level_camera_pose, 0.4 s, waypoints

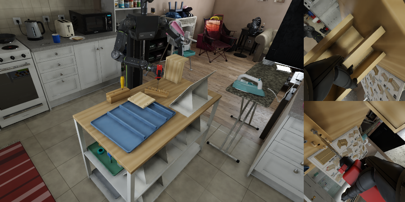R 123 650 1316, 32 4 -95, 94 9 33, 31, tips 12 -2 106, 22 45 100, 4 38 100, -12 40 99, -24 48 90. L 356 732 1644, 41 6 -91, 91 -13 40, 0, tips 6 -34 101, 17 -36 54, 5 -35 54, -8 -30 49, -20 -73 91. Base. Camera 1646, 4 57 82, 100 -7 0
R531663579532504405594509533031t500500500i500500500m500500500r500500500l500500500 L589683661541506409591487540000t500500500i500500500m500500500r500500500l500500500 B500500500

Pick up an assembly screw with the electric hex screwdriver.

R531664579532504405594509533015t497525502i495487493m501493495r504492494l504492497 L589683661541504409591487540000t501494499i500501498r500497496
